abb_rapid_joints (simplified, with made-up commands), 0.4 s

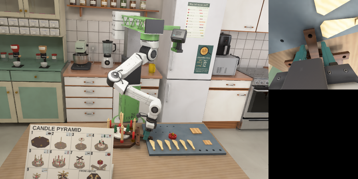R joints 66 70 -124 116 55 -83 -10, 706 -123 39, -9 -19 -98, 95 -32 -2, 44. Torso joints 528. Base. Camera 1811 -602 834, -88 30 -36, 30 95 6
MoveAbsJ [66.5,70.4,-124.0,115.8,54.9,-82.7,-9.8], v10, fine, tool0;
g_MoveTo 43.9;
Set_torso [528.3];
Set_base [0.0,0.0,0.0];

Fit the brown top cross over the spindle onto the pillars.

g_MoveTo 3.9;
Set_base [0.2,-0.1,0.0];
